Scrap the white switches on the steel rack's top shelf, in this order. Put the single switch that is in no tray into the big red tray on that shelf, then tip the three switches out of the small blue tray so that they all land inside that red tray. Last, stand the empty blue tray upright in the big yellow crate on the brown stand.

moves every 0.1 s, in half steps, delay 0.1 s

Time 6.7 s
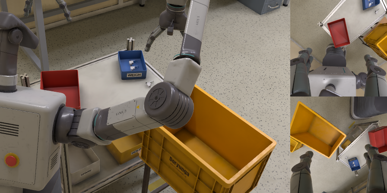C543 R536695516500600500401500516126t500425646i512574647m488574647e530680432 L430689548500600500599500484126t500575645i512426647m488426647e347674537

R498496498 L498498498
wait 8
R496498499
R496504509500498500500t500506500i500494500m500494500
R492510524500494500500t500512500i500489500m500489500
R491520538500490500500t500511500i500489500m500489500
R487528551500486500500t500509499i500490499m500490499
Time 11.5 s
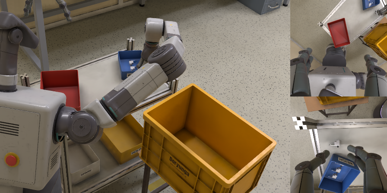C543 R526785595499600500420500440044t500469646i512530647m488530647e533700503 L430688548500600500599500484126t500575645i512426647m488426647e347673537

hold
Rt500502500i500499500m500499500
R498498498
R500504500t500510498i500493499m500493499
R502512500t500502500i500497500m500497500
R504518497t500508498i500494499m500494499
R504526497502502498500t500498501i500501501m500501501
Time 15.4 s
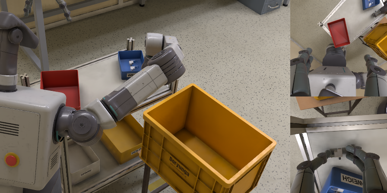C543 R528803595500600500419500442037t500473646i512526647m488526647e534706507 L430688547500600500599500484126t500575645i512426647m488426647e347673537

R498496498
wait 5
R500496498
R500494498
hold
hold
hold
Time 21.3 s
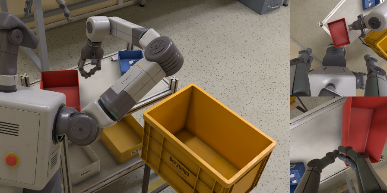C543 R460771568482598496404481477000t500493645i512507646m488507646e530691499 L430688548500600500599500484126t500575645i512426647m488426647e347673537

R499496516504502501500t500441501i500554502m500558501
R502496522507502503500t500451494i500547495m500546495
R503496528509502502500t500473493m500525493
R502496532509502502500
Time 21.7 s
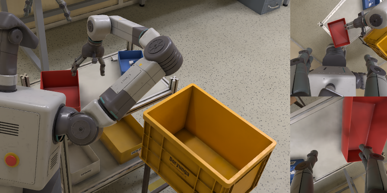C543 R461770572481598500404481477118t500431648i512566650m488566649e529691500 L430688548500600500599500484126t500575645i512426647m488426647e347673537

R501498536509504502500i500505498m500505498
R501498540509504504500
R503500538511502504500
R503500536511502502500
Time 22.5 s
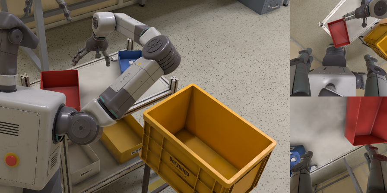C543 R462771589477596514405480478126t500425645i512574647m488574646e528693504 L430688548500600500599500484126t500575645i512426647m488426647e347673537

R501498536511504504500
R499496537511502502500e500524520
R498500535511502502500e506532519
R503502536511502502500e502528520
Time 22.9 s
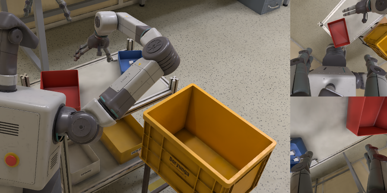C543 R463771598474594522405479478126t500425645i512574647m488574646e529698507 L430688548500600500599500484126t500575645i512426647m488426647e347673537

R503500538513502504500
R501496538513502504500
R503500536513502502500
R503502538513502502500
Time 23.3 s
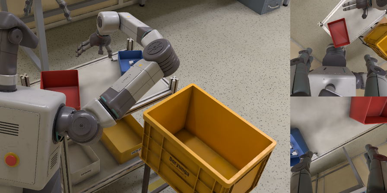C543 R464772606473591530405479478126t500425645i512574647m488574646e528700509 L430688547500600500599500484126t500575645i512426647m488426647e347673537

R500504535511502504500
R498506533511502504500
R498510531513502502500
R502512530513502502500
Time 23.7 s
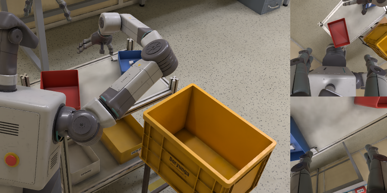C543 R464774613471589536405478478126t500425645i512574647m488574646e528702511 L430688548500600500599500484126t500575645i512426647m488426647e347673537

R503514528511502502500
R503518528511502502500
R502520530511500502500
R502522530511500502500
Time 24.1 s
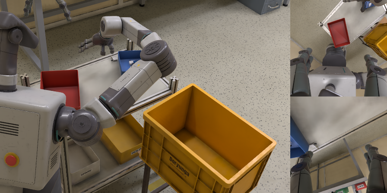C543 R465777620470585543405479477126t500425645i512574647m488574646e527704513 L430688548500600500599500484126t500575645i512426647m488426647e347673537

R501522528511502502500e496534521
R501522526511502502500
R501524526511502502500
R498522525513500502500
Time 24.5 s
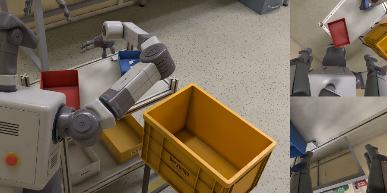C543 R466783627469582549405479476126t500425645i512574647m488574646e527709516 L430689548500600500599500484126t500575645i512426647m488426647e347673537

R500524522513500502500
R500526522511500502500
R502522520508502501500
R501518516506502501500
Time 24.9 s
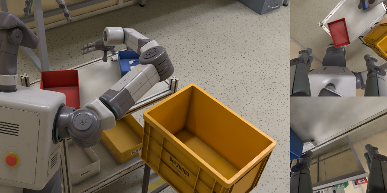C543 R466789632468577555406479475126t500425645i512574647m488574646e526714518 L430688547500600500599500484126t500575645i512426647m488426647e347673537

R502510510506500501500
R501506506504500501500
R501500504
R498498500
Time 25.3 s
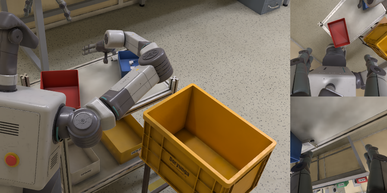C543 R467791635468575558406479475126t500425645i512574647m488574646e526717520 L430688548500600500599500484126t500575645i512426647m488426647e347673537

hold
hold
R500498498
R500502500
R500506500
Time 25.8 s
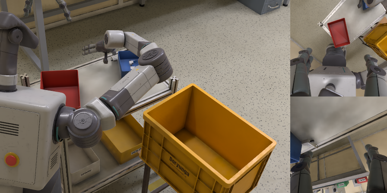C543 R467792635468575558406479475126t500425645i512574647m488574646e526717520 L430688548500600500599500484126t500575645i512426647m488426647e347673537

R500506500
R500506500
R500506500
R498506500
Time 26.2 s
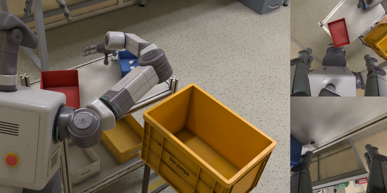C543 R467794635468575558406479475126t500425645i512574647m488574646e526718520 L430688548500600500599500484126t500575645i512426647m488426647e347673537

R498506498
R498504498
hold
R498498498
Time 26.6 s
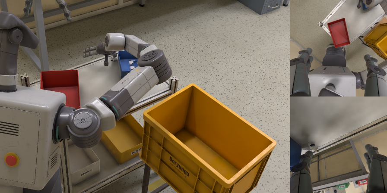C543 R467796636468575558406479475126t500425645i512574647m488574646e526719521 L430688548500600500599500484126t500575645i512426647m488426647e347673537

R497498496
R497500496
hold
R498498498
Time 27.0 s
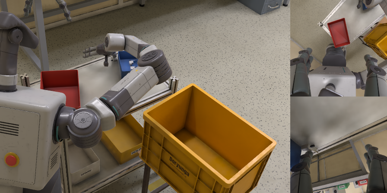C543 R467796635468575558405479475126t500425645i512574647m488574646e525719521 L430688548500600500599500484126t500575645i512426647m488426647e347673537

R498498498
R498500498
R498502498
R498496498
hold
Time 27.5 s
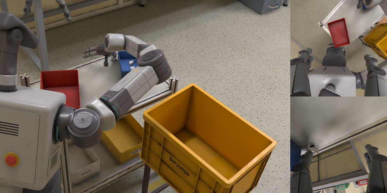C543 R467796636468575558405480475126t500425645i512574647m488574646e525719521 L430688547500600500599500484126t500575645i512426647m488426647e347673537

hold
hold
R497496496
hold
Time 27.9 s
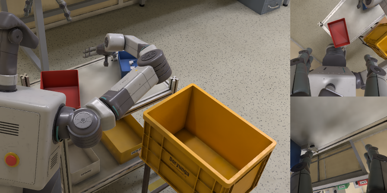C543 R467796636468575558405480475126t500425645i512574647m488574646e525719521 L430688548500600500599500484126t500575645i512426647m488426647e347673537

hold
R498496500
R498494502
R498494502
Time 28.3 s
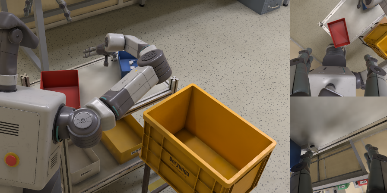C543 R467796636468575558405479475126t500425645i512574647m488574646e525719521 L430688548500600500599500484126t500575645i512426647m488426647e347673537

R500494502
R500496502
R500498500
hold
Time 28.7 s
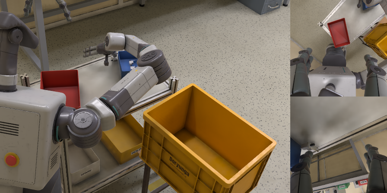C543 R468796637468575558406479475126t500425645i512574647m488574646e525720521 L430688548500600500599500484126t500575645i512426647m488426647e347673537

hold
R497498496
hold
R498498498
hold
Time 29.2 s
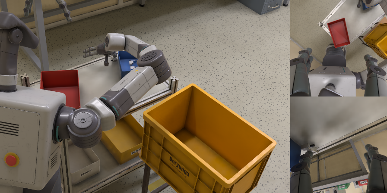C543 R467796637468575558405479475126t500425645i512574647m488574646e525720521 L430688548500600500599500484126t500575645i512426647m488426647e347673537

R500498498
R500498498
hold
R498498498
hold
R497500496
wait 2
R498496498
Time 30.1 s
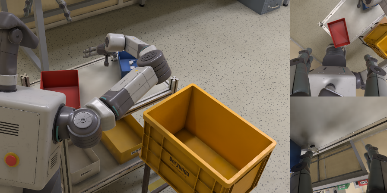C543 R468797637468575558405480475126t500425645i512574647m488574646e525720522 L430689548500600500599500484126t500575645i512426647m488426647e347673537

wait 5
R499498496
R499498494
R499498492
R497498492
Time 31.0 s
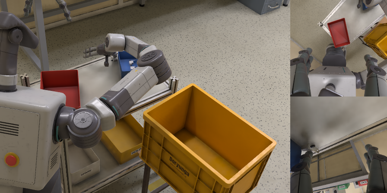C543 R468797636468575558405480474126t500425645i512574647m488574646e525720521 L430688548500600500599500484126t500575645i512426647m488426647e347673537

R496496491
R498496488
R497498486t500501501
R497498484
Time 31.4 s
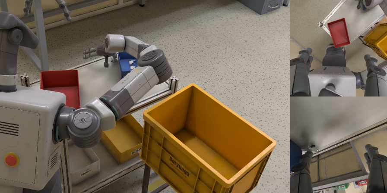C543 R467797634468575558405480474126t500424645i512574647m488574646e526719521 L430689548500600500599500484126t500575645i512426647m488426647e347673537

R497498482
R497498482
R497498484
R497498484
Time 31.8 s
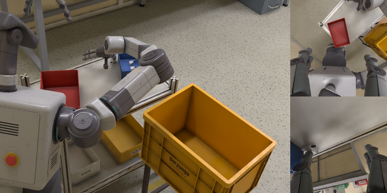C543 R467797631468575558405480474126t500425646i512574647m488574646e527717519 L430688547500600500599500484126t500575645i512426647m488426647e347673537

R495498487t500501500
R496498491
hold
hold
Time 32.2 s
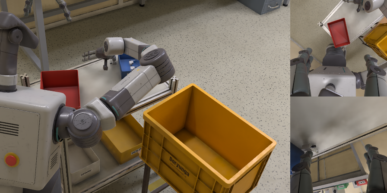C543 R467797630468575558405480474126t500425646i512574647m488574646e527716518 L430688548500600500599500484126t500575645i512426647m488426647e347673537

hold
R497496494
R498496490t500502500
R497498486
R499498482t500501500
R498498480
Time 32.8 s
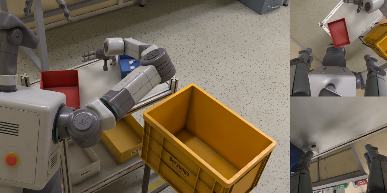C543 R467797628468575558405480474126t500426645i512574647m488574646e528715517 L430688548500600500599500484126t500575645i512426647m488426647e347673537

R500496478
R500496476
R497498474t500499500
R499498474
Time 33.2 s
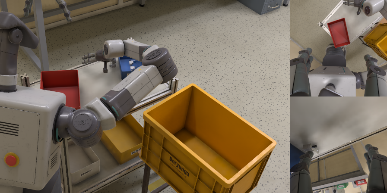C543 R467797623468575558405480475126t500426645i512574647m488574646e530712514 L430688548500600500599500484126t500575645i512426647m488426647e347673537

R499498474
R499498474
R499498474
R499498474
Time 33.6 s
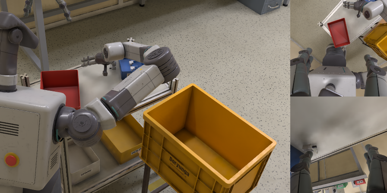C543 R467797619468575558405480474126t500425645i512574647m488574646e531710512 L430688548500600500599500484126t500575645i512426647m488426647e347673537

R499498474
R498498476
R498498476t500501501
R499498474
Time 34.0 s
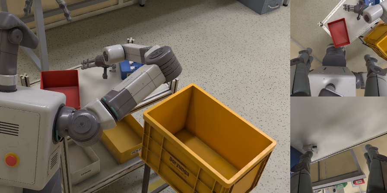C543 R468797614468575558405480474126t500424645i512574647m488574646e532707510 L430688548500600500599500484126t500575645i512426647m488426647e347673537

R499498472
R499498474
R497498474
R497498474
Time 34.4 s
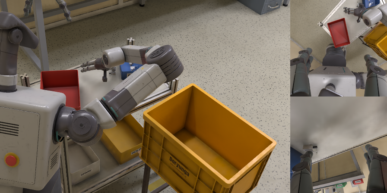C543 R468797609468575558405480474126t500425646i512574647m488574646e532704507 L430688548500600500599500484126t500575645i512426647m488426647e347673537

R499498474t500501500
R499498474
R499498474
R498498476
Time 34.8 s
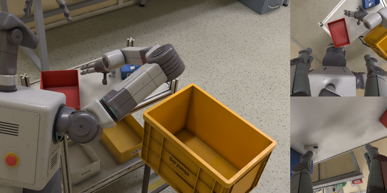C543 R468797604468575558405480474126t500425646i512574647m488574646e533701505 L430688548500600500599500484126t500575645i512426647m488426647e347673537

R498498478
R496498480
R497498482
R497498486
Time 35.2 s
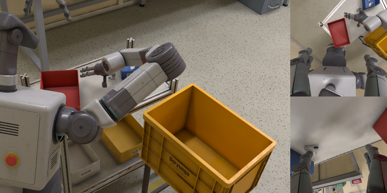C543 R468797600468575558405480474126t500425646i512574647m488574646e533699502 L430688548500600500599500484126t500575645i512426647m488426647e347673537

R498498488
hold
hold
hold
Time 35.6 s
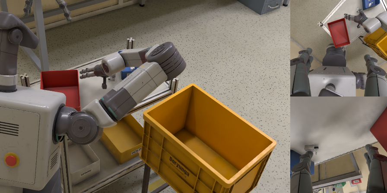C543 R468797598468575558405480474126t500425646i512574647m488574646e533697502 L430688548500600500599500484126t500575645i512426647m488426647e347673537

R498494498500500500500
R497492496
R497486496
R498482498
R498486498t500499500
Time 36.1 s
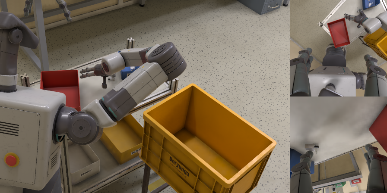C543 R468795598468575558405480474126t500425646i512574647m488574646e533697500 L430688548500600500599500484126t500575645i512426647m488426647e347673537

hold
hold
hold
hold
R500492498498498498500t500506500i500494500m500494500
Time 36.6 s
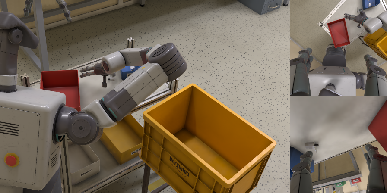C543 R468795598468575558405480474126t500424646i512574647m488574646e534697500 L430688548500600500599500484126t500575645i512426647m488426647e347673537

R502488500493496497500t500512500i500489500m500488500
R507486503491494498500t500511500i500489500m500488500
R511484504489490496500t500509499i500490499m500489499
R513482504484486493500t500507500i500490500m500488500
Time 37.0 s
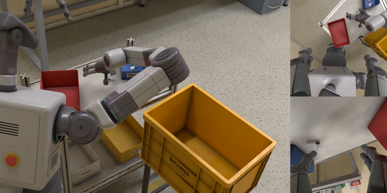C543 R470793598468578553406480472109t500436646i512562647m488561647e536701499 L430688548500600500599500484126t500575645i512426647m488426647e347673537

R513478506482484491500t500506500i500489500m500488500
R513478506482484491500t500506500i500489500m500487500
R514480508482482491500t500507500i500489500m500488500
R514484508484482489500t500508500i500489500m500488500
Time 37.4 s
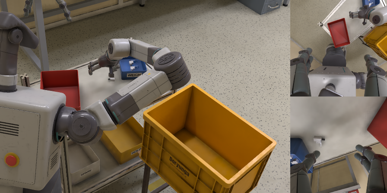C543 R473790599467586539409481464086t500444646i512549647m488546646e538705500 L430688548500600500599500484126t500575645i512426647m488426647e347673537

R511486506484482489500t500508500i500489500m500488500
R511486504486480488500t500509500i500488500m500495500
R511486506488480488500t500509500i500495500m500495500
R509490506490480488500t500509500i500495500m500496500
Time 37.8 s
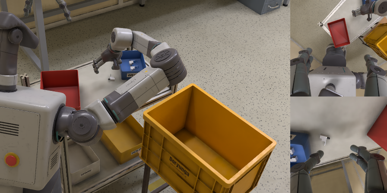C543 R476787600470592524413484453064t500454646i512536647m488535647e535705504 L430688548500600500599500484126t500575645i512426647m488426647e347673537

R509496504490478488500t500509500
R507498505490478488500t500501500
R507498507492478487500t500503499i500495499m500496499
R507498507494478487500t500505500i500499500m500499500e474508533
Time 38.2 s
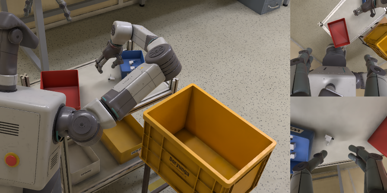C543 R478787601475596513420487441053t500462646i512533647m488532647e531705509 L430688548500600500599500484126t500575645i512426647m488426647e347673537

R505498505494478487500t500504499i500498499m500498500e482520534
R505498505495478487500t500502500i500501500m500501500e483526532
R505502507495476487500t500501500m500501500e481528532
R505502507495476487500t500501500e483528528
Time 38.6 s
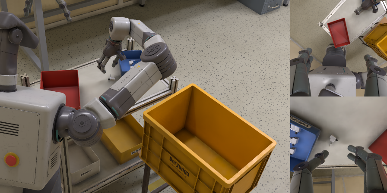C543 R480788603483598504431491428048t500466645i512531646m488531646e527708515 L430688548500600500599500484126t500575645i512426647m488426647e347673537

R505504505498476488500e481520528
R503504504498476488500e482522526
R503502504498476488500
R502506502498476490500e484520521
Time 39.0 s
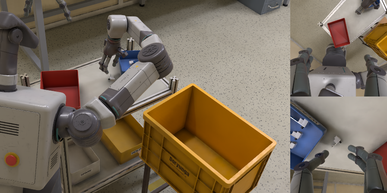C543 R481789604490599500443494418047t500467645i512531646m488531646e525710518 L430688548500600500599500484126t500575645i512426647m488426647e347673537

R502506502501474492500
R502512498501474492500
R502516498501476492500e491522516
R500518498499478494500e493528516
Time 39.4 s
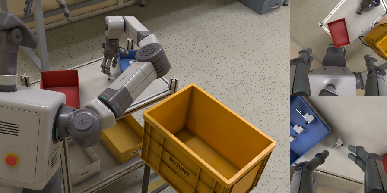C543 R482792605496600498459497409047t500467645i512531646m488531646e523712521 L430688548500600500599500484126t500575645i512426647m488426647e347673537

R500518498499482496500e494528513
R500512498501488496500e494520511
R499508496502492498500
hold
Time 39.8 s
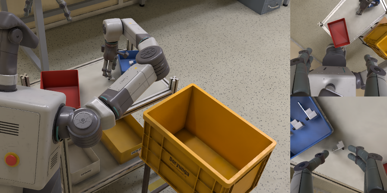C543 R482796605500600498470498405047t500467645i512531646m488531646e523716522 L430688548500600500599500484126t500575645i512426647m488426647e347673537

R500500498500498500500
hold
R498496498
Rt500503500i500498500
hold
Rt500503500i500498500
